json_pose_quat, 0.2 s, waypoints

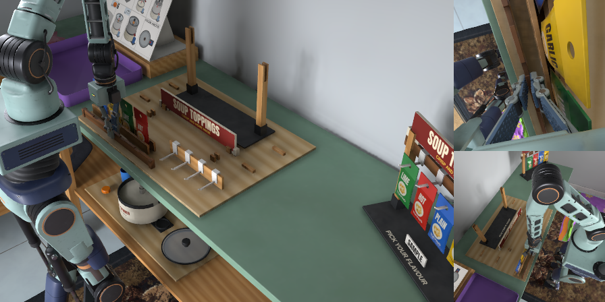R 297 107 38, 0 0 -100, 100 2 0, 8. Base. Camera -392 -1250 1050, 53 61 -59, 76 -65 0
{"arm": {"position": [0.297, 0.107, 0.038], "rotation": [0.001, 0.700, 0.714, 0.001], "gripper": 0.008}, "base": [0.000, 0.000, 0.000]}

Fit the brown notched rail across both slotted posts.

{"arm": {"position": [0.297, 0.107, 0.039], "rotation": [0.002, 0.701, 0.713, 0.001], "gripper": 0.000}}
